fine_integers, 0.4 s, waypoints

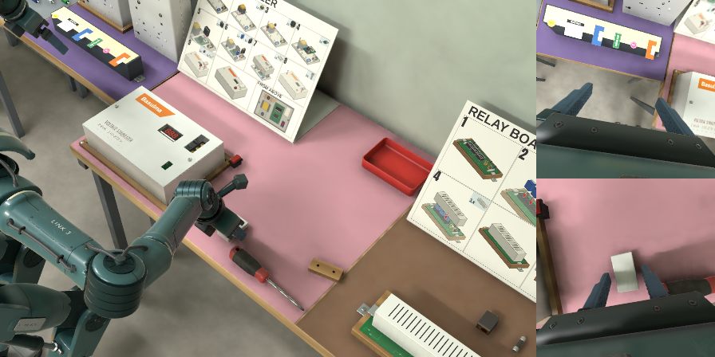R 417 -429 25, 42 1 -91, 1 -100 0, 54. L 447 219 183, 43 -1 -90, 0 -100 1, 110. Base. Camera -177 -1083 1214, 48 44 -76, 67 -74 0
41728,-42929,2519,-30631,-91,-6737,5389,44715,21902,18281,30550,64,6858,11000,0,0,0

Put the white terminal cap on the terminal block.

41728,-42929,2519,-30715,-118,-6680,1389,44681,21919,18292,30549,65,6858,11000,6,-7,0
